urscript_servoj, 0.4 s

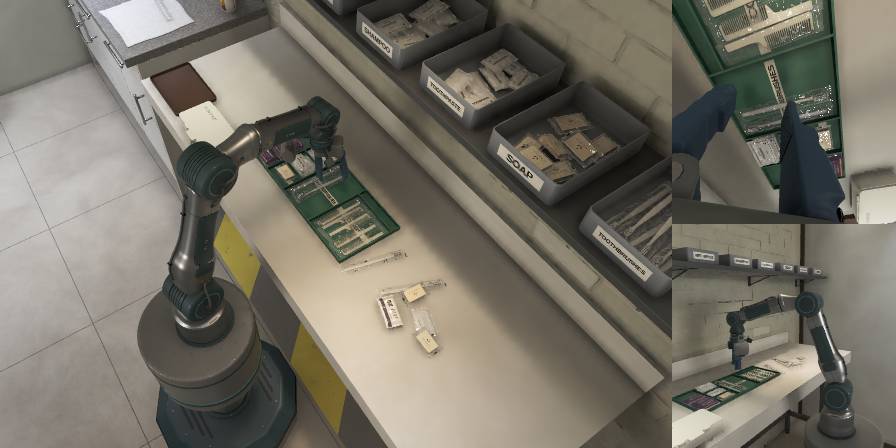R joints -13 14 94 1 71 -44, 524 121 99, 1 2 -100, -84 54 0, 57. Torso joints 18. Base. Camera -61 -843 1422, 32 49 -81, 84 -55 0
servoj([-0.2337, 0.2410, 1.6486, 0.0151, 1.2397, -0.7734])
rq_move(93)
set_torso([0.018])
set_base([0.000, 0.000, 0.0000])

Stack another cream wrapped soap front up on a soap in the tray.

servoj([-0.0033, 0.1776, 1.7246, 0.0014, 1.2310, -0.4694])
set_base([0.000, 0.000, -0.0001])
